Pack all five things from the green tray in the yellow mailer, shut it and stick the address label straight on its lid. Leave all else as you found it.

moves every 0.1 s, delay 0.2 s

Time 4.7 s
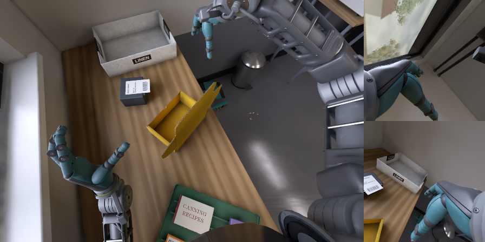C568 R515586356500600500463500593096t515488623i521606624m504606625r487607622e603574302 L453573266547442567579562498096t515512623i521394624m504394625r487393622e457641152 E478568

hold
Rm500498500
Ri498500500m500481499r500489501
Ri496500500m500456485r500458494
Ri495500500m502445462r502437467
Rm502458456r503449447
Ri498500500m502482468r502477457
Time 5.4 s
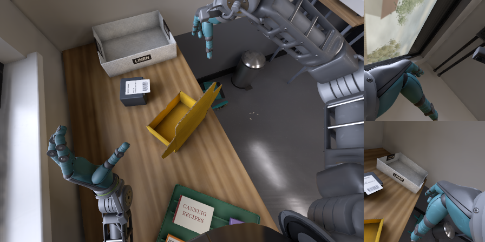C568 R515586356500600500463500593081t515488623i517606624m504562610r488563614e603574302 L453573266547442567579562498096t515512623i521394624m504394625r487393622e457641152 E478568

Rr501496479
Rm500499494r500499493
Rm500500496r500500495
Lm500502500
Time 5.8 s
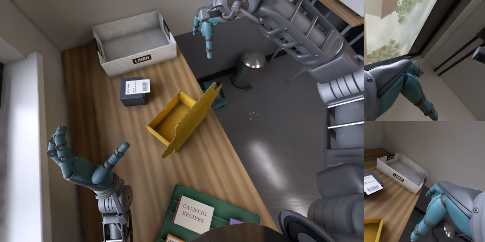C568 R515586356500600500463500593072t515488623i516605624m506544577r490540570e603574302 L453573266547442567579562498096t515512623i521394624m504394625r487393622e457641152 E478568

Li498500500m500519499r500511501
Li496500500m500544485r500542494
Li495500500m501555462r502563467
Li496500500m502542456r503551447
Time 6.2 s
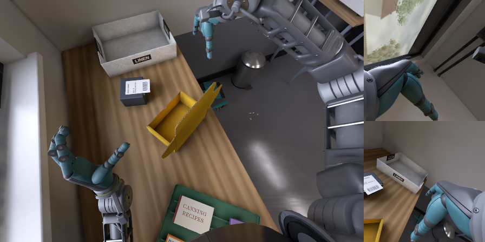C568 R515586356500600500463500593072t515488623i516605624m506544575r490540567e603574302 L453573266547442567579562498092t515512623i519394624m504416623r487409622e457641152 E478568

Lm502518468r502523457
Lm501504487r501504479
Lm500501494r500501493
Rt500501500i500499500 Lt500499500i500502501m500500496r500500495
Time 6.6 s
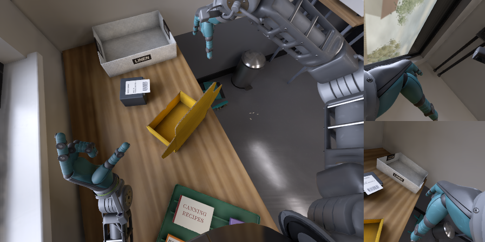C568 R515586356500600500463500593072t515488623i516605624m506544575r490540567e603574302 L453573266547442567579562498072t515512623i515395624m506456580r490460572e457641152 E478568

R498502498498501499500t500512501i500489501 L501504500499499501500t500488502i500517502
R495505495496502497500t500509501i500491501 L503510500498497504500t500488501e490498494
R489510489492504495500t500508501i500492501 L505518499496493507500t500486501i500513500e485495488
R484514484488506492500 L506526497495489510500t500489500i500509499e486491482
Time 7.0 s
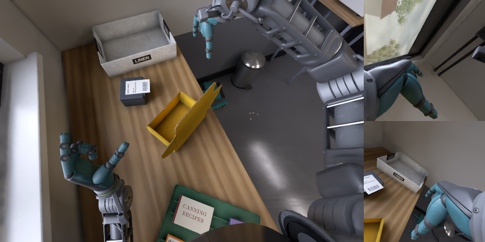C568 R514587355502600497465503593059t515497624i516596625m506544575r490540567e601574303 L454575266547444569577564499055t515503625i515409626m506456575r490460567e455640151 E478568

R480517478485508488500t500510501i500489501m500500498r500500498 L506531492493484511500t500488500i500511500e494487475
R478518472483510484500t500502500i500499500m500500499r500500499e458489514 L504531487492479511500t500488500i500512500e501483470
R479516468483510481500t500511501i500489501m500500498r500500498e457480512 L498528483491477511500t500489500i500505500e506479468
R483510468486510480500t500498499i499503499m500500501r500500501e459474508 L492524481490477510500t500497500e510475468
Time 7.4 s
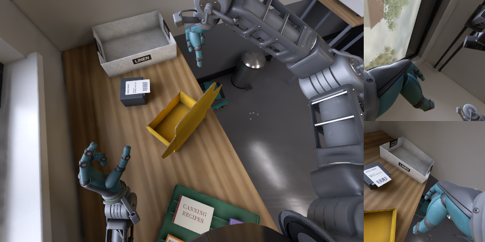C568 R507594345516596476478528594048t515503625i516589626m506544573r490540565e587572308 L456587264537458583566575509035t515489625i515421626m506456575r490460567e453635141 E478568

R486506468489510479500e462463504 L486524482488479511500t500493499i500510499m500500498r500500498e511473468
R502499504502498503500 L500500499500500500500t500497500i500503500m500500499r500500499
Rt500498500i500502500e522522498 Lt500496499i500504499e501499498
R508499511 L502502499t501483497i502515497m500500498r500500498
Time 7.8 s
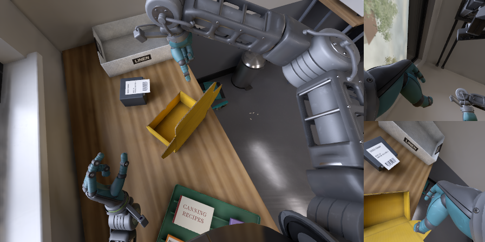C568 R501596333534585460497544590050t515503624i515590625m506544574r490540566e574562311 L454590261528464589560579513025t515482624i515428625m506456574r490460566e454631136 E478568

Lt502471492i503527492m500500497r500500497
Lt503469490i504527490m500500497
Lt499514503i498484503m500500502r500500502
L499500500m500500502
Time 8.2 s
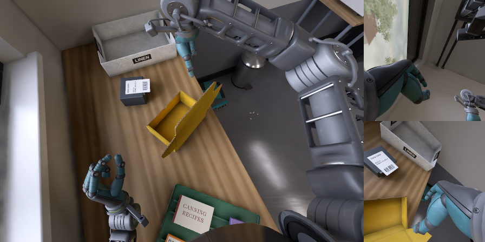C568 R504595339526590466487538592051t515502624i515592625m506544574r490540566e580567310 L455591261528464589560579513000t516461620i518447620m506456571r490460563e454631136 E478568

Li497479505m500500503r500500503
hold
Lt500503500
hold
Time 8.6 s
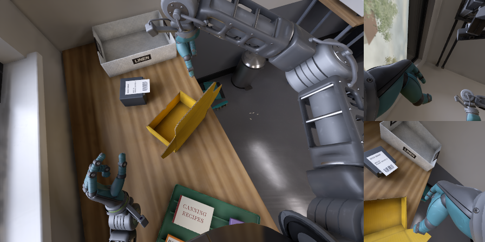C568 R504595339526590466487538592051t515502624i515592625m506544574r490540566e580567310 L454591261528464589560579513022t515479624i515426625m506456573r490460566e454631135 E478568

L500499500
L497493502503498500500
L490482505507496500500
L484471509511494499500
L482465508513493499500
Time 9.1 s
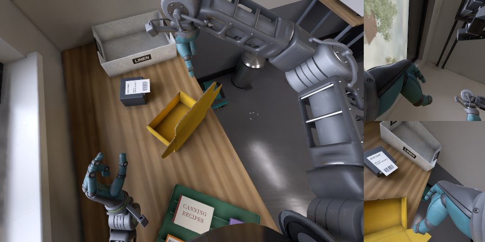C568 R504595339526590466487538592051t515502624i515592625m506544574r490540566e580567310 L454590261527463589560579515025t515480624i516425626m506456574r490460566e455632136 E478568

L485471505511494499500
L491484502506496499500
L497495500
L500499500
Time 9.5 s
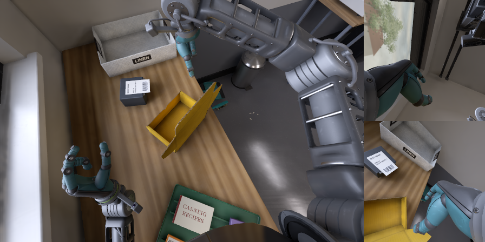C568 R504595339526590466487538592051t515502624i515592625m506544574r490540566e580567310 L446576264518448583558574534025t515481624i516425626m506456574r490460566e458639149 E478568

hold
hold
R499498499499501498500
R498496497497501494500e490489501 Le499500500
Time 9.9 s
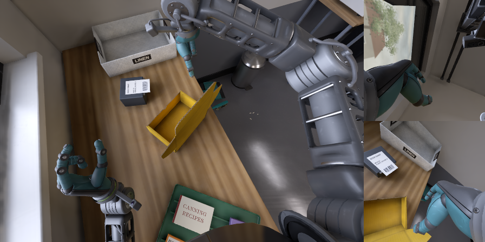C568 R504595339526590466487538592051t515502624i515592625m506544574r490540566e580567310 L446575264517447583558574535025t515481624i516425626m506456574r490460566e458639150 E478568

R495493495496501490500e482479502 Le502500501
R494489493495502486500e476464500
R493485488494504483500e471446495
R493481484494506481500e466436488
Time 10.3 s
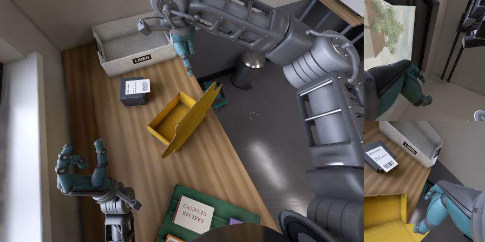C568 R503593337535586462493543590051t515502624i515592625m506544574r490540566e576563311 L446575264517447583558574535025t515481624i516425626m506456574r490460566e459639150 E478568

R492480479496508481500e461436481
R491482474499509481500e458442475
R487491471503509483500e458457475
R483504470507509486500e460471476
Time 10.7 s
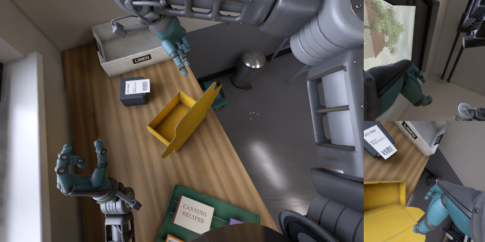C568 R500584327554569451517548586051t515502624i515592625m506544574r490540566e557533303 L446575264517447583558574535025t515481624i516425626m506456574r490460566e459639150 E478568

R480520475512507492500e465484482
R478533482515504497500e471497489
R478543491516501502500e477508496
R478549499517498506500e482517502
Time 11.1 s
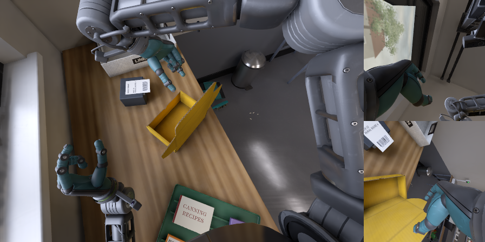C568 R493589318558567454532533589051t515502624i515592625m506544574r490540566e545525297 L446575264517447583558574535025t515481624i516425626m506456574r490460566e459639150 E478568

R478550507517495508500e486520505
R479549512516493509500e486519504
R481543514513493509500e490518504
R484536513511493508500e494518505
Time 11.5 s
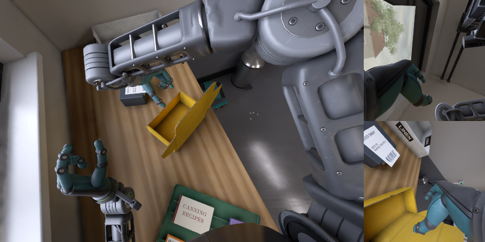C568 R483612320553582477525511596051t515502625i515592625m506544574r490540566e535532297 L446575264517447583558574535025t515481624i516425626m506456574r490460566e459639150 E478568

R489525511508494506500e498518507
R493516507505496504500e502516508
R497508504503498502500e503510505
Re502504502
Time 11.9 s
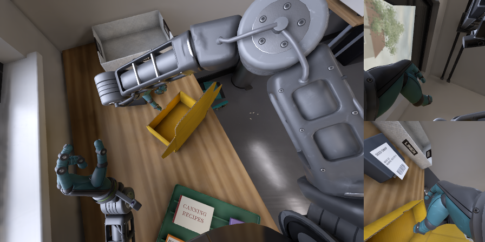C568 R477623325547588491517502599051t515502625i515592625m506544574r490540566e533538299 L446575264517447583558574535025t515481624i516425626m506456574r490460566e459639150 E478568

hold
L500500500501500500500
L500500500
hold
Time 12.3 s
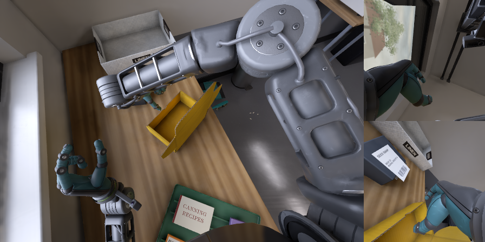C568 R477624326546589493515500599051t515502625i515592625m506544574r490540566e533541300 L446575264517447583558574535025t515481624i516425626m506456574r490460566e459639150 E478568

hold
R501504499
R503509497
R505517495
R505523494e502516506
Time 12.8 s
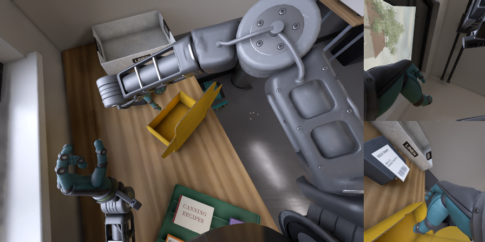C568 R477626325546589493516500599051t515502624i515592625m506544574r490540566e533542300 L446575264517446583558573535025t515481624i516425626m506456574r490460566e459640150 E478568

R504525495500500499500e501522507
R504524496e500519505
R502521498500501500500e498516503
R501517498500504500500e497513501
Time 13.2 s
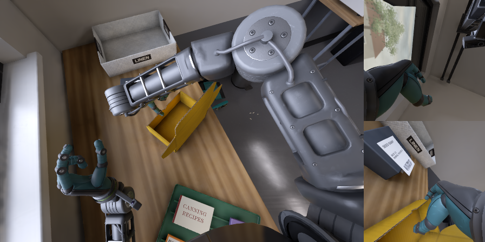C568 R479635323547588493516500599051t515502624i515592625m506544574r490540566e534549303 L446575264517446583558573535025t515481624i516425626m506456574r490460566e459639150 E478568

R501511500500509500500e494510499
R501506501500513500500e494510499
R503503503500516500500e496511500
R506501503500518500500
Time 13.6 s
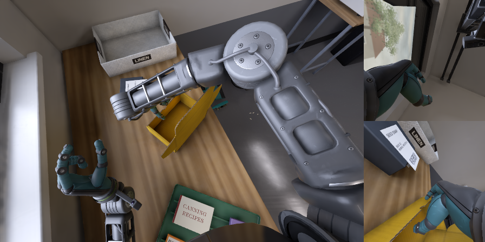C568 R480641323546588490522500598051t515502624i515592625m506544574r490540566e532553303 L446575264517447583558573535025t515481624i516425626m506456574r490460566e459639150 E478568

R509500504500519500500
R511500505500519500500
R513500505500519500500
R514500505500520500500
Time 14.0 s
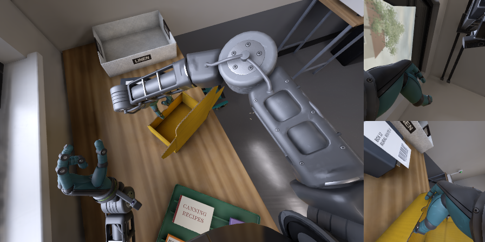C568 R482642324541588477549500587051t515502624i515592625m506544574r490540566e532558303 L446576264517447583558573535025t515481624i516425626m506456574r490460566e459639150 E478568

R514500504500520500500
R514500503500519500500e505502503
R515500502500519499500e505499502
R516500502500519500500
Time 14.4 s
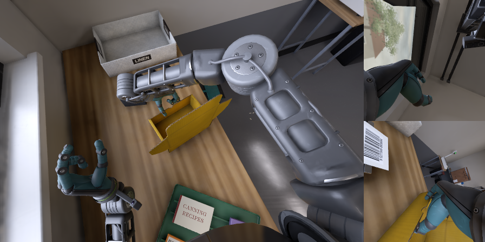C568 R488642325532588466572500570051t515502624i515592625m506544574r490540566e535560305 L446576264517446583558573535025t515481624i516425626m506456574r490460566e459640150 E478568

R516500501500519500500
R517500500500519500500
R516500498499519500500
R516500497499519500500
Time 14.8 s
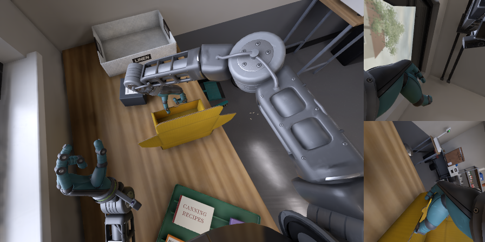C568 R494641325522588459588500547051t515502624i515592625m506544574r490540566e540560307 L446575264517446583558573535025t515481624i516425626m506456574r490460566e459639150 E478568

R517500497500520499500
R517500496500519499500
R516500495500519500500t502501500
R516500494500519500500
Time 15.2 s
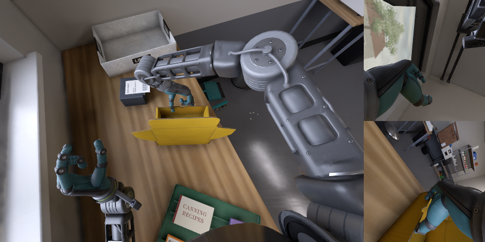C568 R501641324510588454598500520051t515502624i515592625m506544574r490540566e548561309 L446575264517446583558573535025t515481624i516425626m506456574r490460566e459640150 E478568

R516500493500519500500
R516500492499519500500
R516500491499519500500
R515500490500520500500
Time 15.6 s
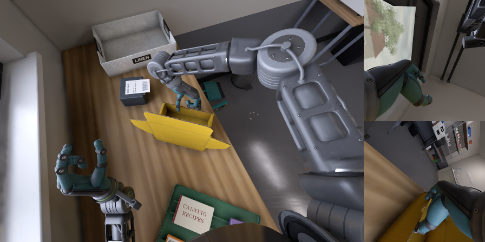C568 R507641321496588454600500493051t516502624i515592625m506544574r490540566e559562311 L446575264517447583558573535025t515481624i516425626m506456574r490460566e459640150 E478568

R514500490500520500500t500500499e528495500
R514500489500519500500e528495499
R514499488499519499500t500499500
R513500487499519499500
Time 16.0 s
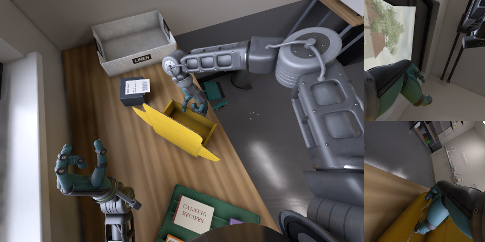C568 R513641317483588457593500464050t516503624i515592625m506544574r490540566e571560311 L446575264517447583558573535025t515481624i516425626m506456574r490460566e459639150 E478568

R512500487500519500500t500499501
R512500486500519500500e535504494
R511499485500519500500t500501500
R510500485499518500500
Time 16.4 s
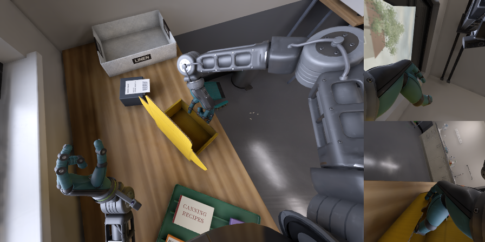C568 R517641312473589462582500443052t515501624i515592625m506544574r490540566e580560310 L446575264517447583558573535025t515481624i516425626m506456574r490460566e459640150 E478568

R508499487499514500500
R507497490500509500500
R504492494500501501500
R503487498500495501500
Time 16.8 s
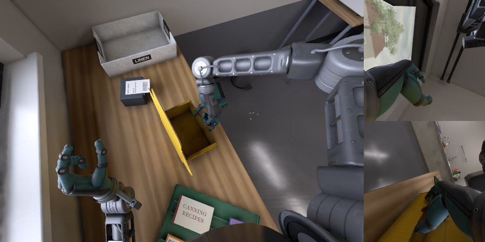C568 R521641306464588470564500423051t515502624i515592625m506544574r490540566e595562306 L446576264517447583558573535025t515481624i516425626m506456574r490460566e459639150 E478568

R504478500500495500500
R507470502500497500500
R511465503499500500500
R512466504499502500500
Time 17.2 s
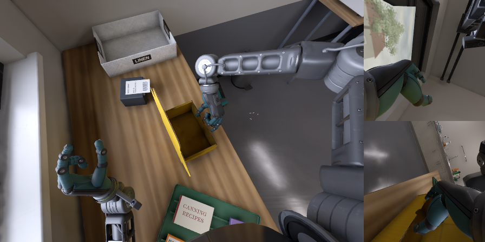C568 R523636305465588469566500425051t515502624i515592625m506544574r490540566e597560305 L446576264517447583558573535025t515481624i516425626m506456574r490460566e459639150 E478568

R510473503500503500500e513488492
R508482502
R504491501
hold
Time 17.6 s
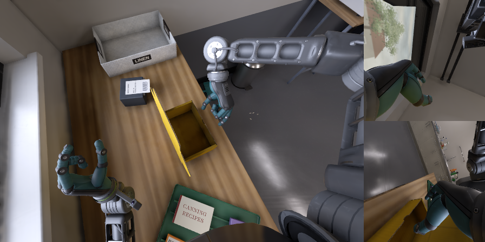C568 R528622306464588470565500424051t515502624i515592625m506544574r490540566e603554301 L446576264517446583558573535025t515481624i516425626m506456574r490460566e459640150 E478568

hold
R500500500
R500497500 L500498500
R500493500e500493500 L500493500e500493499
R500489500e500488500 L500488500e500487499
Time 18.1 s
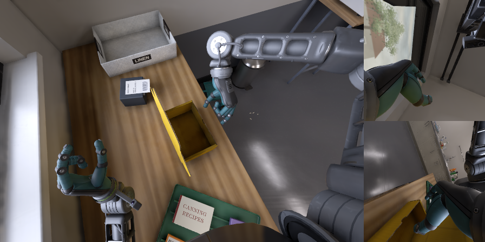C568 R528620306464588470565500424051t515502624i515592625m506544574r490540566e604554301 L446575264517446583558573535025t515481624i516425626m506456574r490460566e459640150 E478568

R500485500e499483500 L500484500e500482499
R500481500e500481500 L500481500e500480499
R500475500e500477500 L500476500e500478500
R500472500e500476499 L500473500e501478501
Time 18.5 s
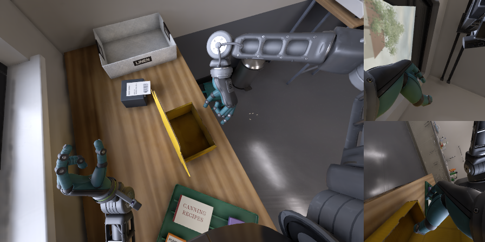C567 R527619309464588469565500424051t515502624i515592625m506544574r490540566e602552304 L445574265517446583558573536025t515481624i516425626m506456574r490460566e458638151 E478568

R500475500e500477500 L500475500e501479501
R500477500e500479500 L500477500e500479500
R500479500e500479500 L500478500e500479500
R500480500e499479500 L500480500e500479499
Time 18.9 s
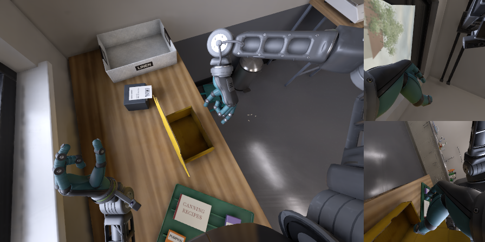C568 R531616307464588469565500424051t515502624i515592625m506544574r490540566e607551302 L449572264517447583558573536025t515481624i516425626m506456574r490460566e463637150 E478568

R500480500e499479500 L500480500e500479499
R499478500e500479500 L500478500e500479500
R500479500e500479500 L500479500e500479500
R500480500e500480500 L500480500e500479499
